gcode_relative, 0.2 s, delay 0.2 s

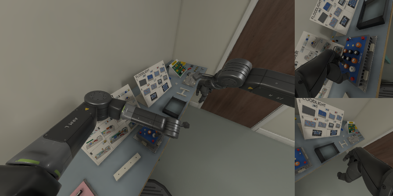R 489 -243 303, 0 0 -100, 100 -5 0, 27, tips 15 17 124, 15 76 126, 7 43 74, -10 41 66, -21 39 60. L 381 -17 106, -8 20 -98, -94 -33 1, 19, tips 15 -23 124, 15 -70 125, 7 -44 66, -10 -42 58, -22 -41 53. Base. Head 4 42. Camera 77 3 652, 74 5 -67, 7 -100 0

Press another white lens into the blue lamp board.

T1 G91 G1 X0.0 Y0.0 Z0.0 A0.0 B0.0 C0.0 S28.0
T2 G91 G1 X7.1 Y28.9 Z36.6 A0.0 B-0.1 C-7.1 S23.6
T2 M100 (middle) 0.2 -0.1 2.5
T2 M100 (ring) 0.1 1.8 1.7
T2 M100 (little) 0.4 0.7 1.0
